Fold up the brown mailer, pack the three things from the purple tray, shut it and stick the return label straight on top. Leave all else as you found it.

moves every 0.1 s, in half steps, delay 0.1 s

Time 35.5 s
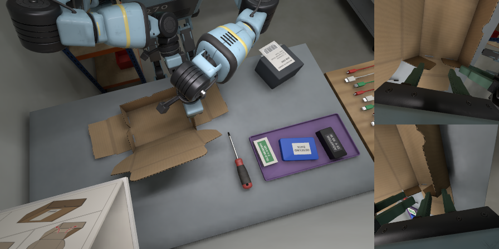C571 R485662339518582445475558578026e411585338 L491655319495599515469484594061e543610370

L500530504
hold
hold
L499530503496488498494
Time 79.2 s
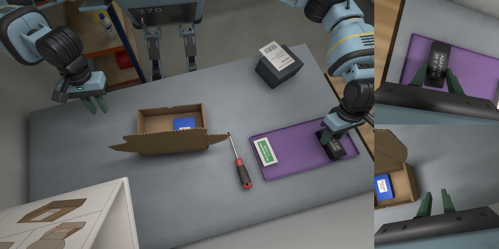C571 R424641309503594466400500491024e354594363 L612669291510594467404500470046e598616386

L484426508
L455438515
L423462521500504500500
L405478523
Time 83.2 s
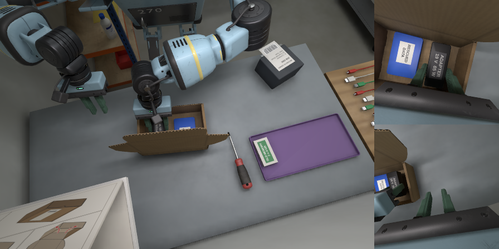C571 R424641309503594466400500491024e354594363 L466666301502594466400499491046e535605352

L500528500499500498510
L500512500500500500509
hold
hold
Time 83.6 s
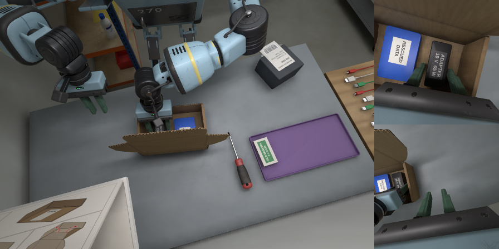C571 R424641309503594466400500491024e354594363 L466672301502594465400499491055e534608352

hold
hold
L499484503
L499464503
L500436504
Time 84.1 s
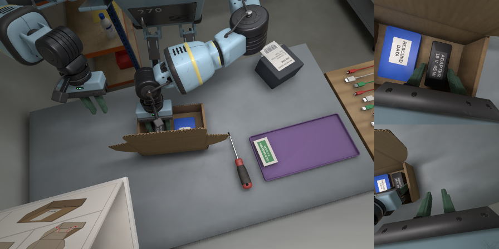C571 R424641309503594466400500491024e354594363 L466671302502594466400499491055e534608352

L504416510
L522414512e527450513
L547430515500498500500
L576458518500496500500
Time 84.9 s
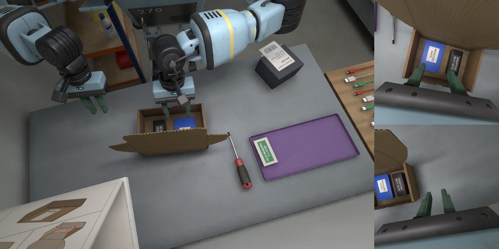C571 R424641309503594466400500491024e354594363 L487648308504594465401499487055e555595358

L600494519502494499500
L600498512502492499500
L601500502502492499510e570508543
L600508489500494500500e559508541
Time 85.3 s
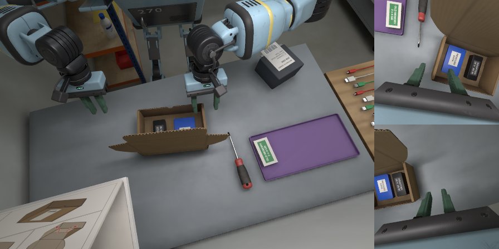C571 R424641309503594466400500491024e354594363 L509647312505594466402499482055e574596367

L596514476500494500500e553514538
L592520462500494500500e538522526
L588526451501494497500e524522515
L583530447499494498500e514520507
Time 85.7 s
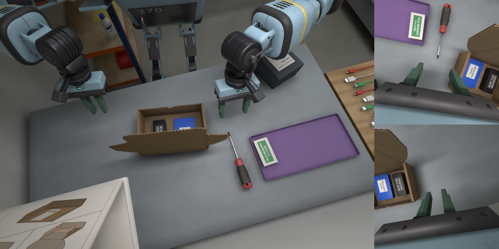C571 R424641309503594466400500491024e354594363 L530649307507594466402499478065e586600375

L580528447500494500500
L580528447500492500500
L575528450
L556520462499496498500
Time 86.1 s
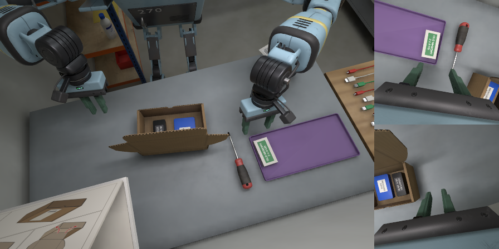C571 R424641309503594466400500491024e354594363 L548656295509594467404499473065e588605376

L536512475
L516506488
hold
hold
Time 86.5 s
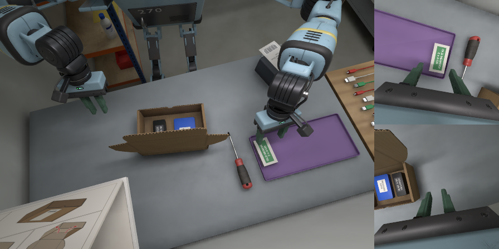C571 R424641309503594466400500491024e354594363 L557659289510594467404500472065e588607376

L498510494507498503500
L500520486518498505500
L500530478526500507500
L499536477529500508500
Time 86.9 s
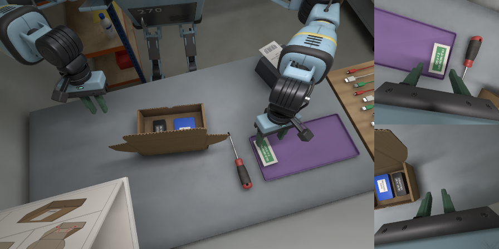C571 R424641309503594466400500491024e354594363 L557661288508596473404500471065e585608373

L500540481520500506500
L500538486512500504500e464516473
L502534489
L502526492
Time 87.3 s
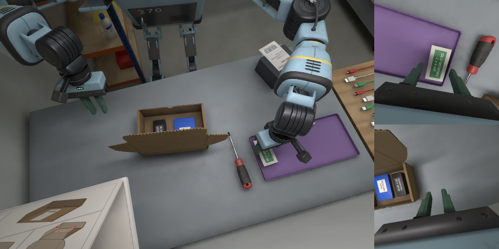C571 R424641309503594466400500491024e354594363 L557670283503599489404499471065e575612364

L501516497
hold
hold
L502504499500500500468
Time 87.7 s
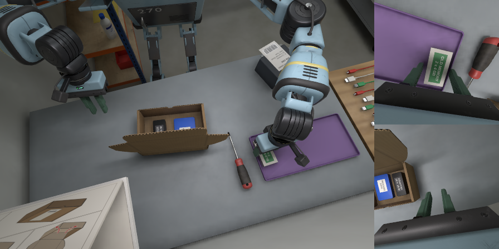C571 R424641309503594466400500491024e354594363 L557672283502599489404499471065e574614364

hold
hold
L503504501501500497500
hold
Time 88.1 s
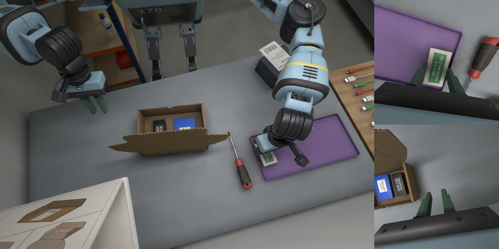C571 R424641309503594466400500491024e353594363 L557673282502599489404499471049e574614363

hold
L503488501
L501470502
L495442503
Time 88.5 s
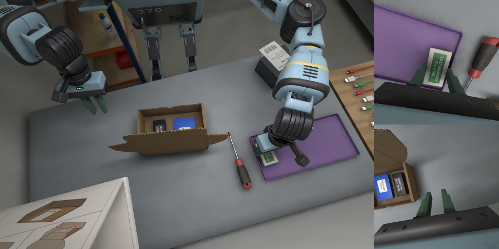C571 R424641309503594466400500491024e354594363 L557671282503599490404500471048e574614363

L486428511
L465434527500502500500e513460513
L445450544500506500500
L434464556501506502500
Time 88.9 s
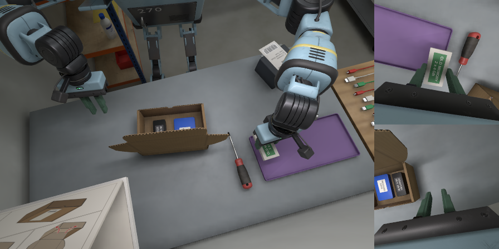C571 R424641309503594466400500491024e354594363 L552657287503599489404500472048e575607365

L428474562501506502500
L427474563501508502500
L424474563503508501500e504478510
L422478559503508501500e496476505
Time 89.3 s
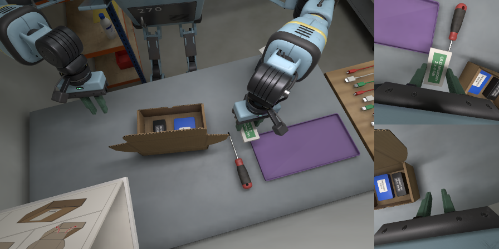C571 R424641309503594466400500491024e354594363 L536651300502599489403499478048e580603369

L418478554500508500500e485478495
L412480540500508500500e470484483
L405488523501508502500e451484472
L401496501501508502500
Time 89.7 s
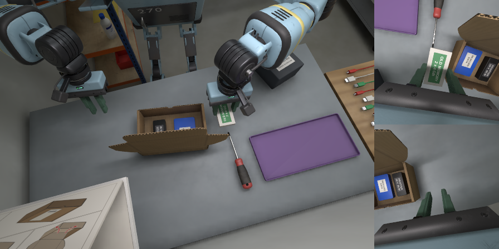C571 R424641309503594466400500491024e354594363 L518647310502599489401500484048e576598368

L403500486500508500500
L407506477500508500500
L413506472500506500500
L434506478500504500500
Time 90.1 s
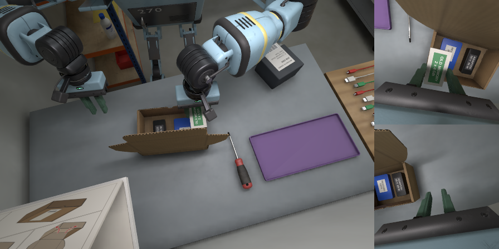C571 R424641309503594466400500491024e354594363 L497647307501599489401500489048e560597360

L458502486498504501500e460494490
L481500493e485494498
hold
hold
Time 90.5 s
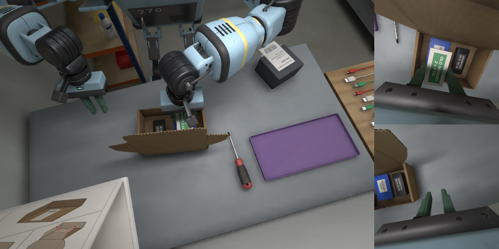C571 R424641309503594466400500491024e354594363 L489647304501599489400500491048e550597356

hold
L500514493
L501530490
L499556491
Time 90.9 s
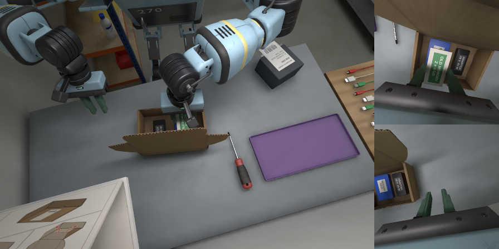C571 R424641309503594466400500491024e354594363 L489650303501599489400500491048e550598356

L500574496
L499572498
L500558500e502524496
L500542500e502514499
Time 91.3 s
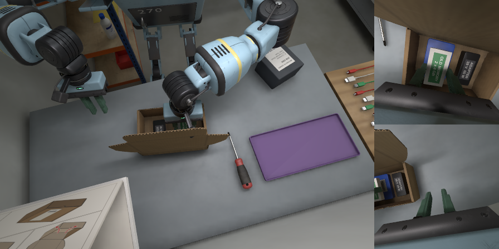C571 R424641309503594466400500491024e354594363 L489664302501599489400500491048e550605354

L500526500500500500511
L498512501
hold
L500500500
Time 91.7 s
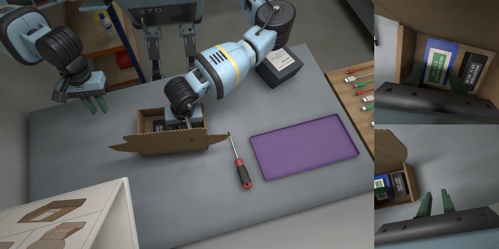C571 R424641309503594466400500491024e354594363 L488669302501599489400500491059e550608354

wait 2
R502488496503510498500 L501484502
R506474494504522495500 L499464503
R511454491507536493500 L500438504
R514438484511550491500 L504418510500502500500
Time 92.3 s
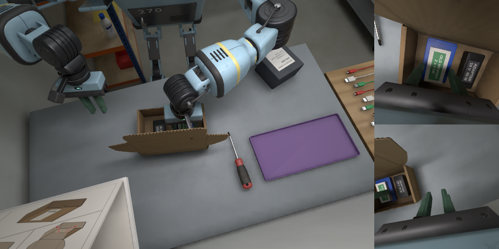C571 R424638308502594467400502499024e355593362 L488665303500599489400500491059e551606354

R517428482514558489500 L516412511498518501500e519454514
R519426481514562489500 L533418510497536502500
R521432477514562489500 L545426511495552503500
R522442472514562489500e562464486 L555432512495564503500
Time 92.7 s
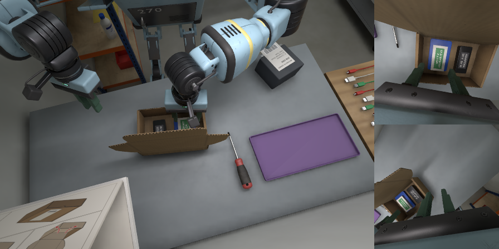C571 R428623304498597477409508541024e365585359 L492647305498599487400499505059e555598358

R526458462514562489500 L558436508495568503500
R530472455512562490500 L554438503495568503465
R534490445512562490500 L550444489495568503500e532492520
R535500440512560490500 L546448475495566503500
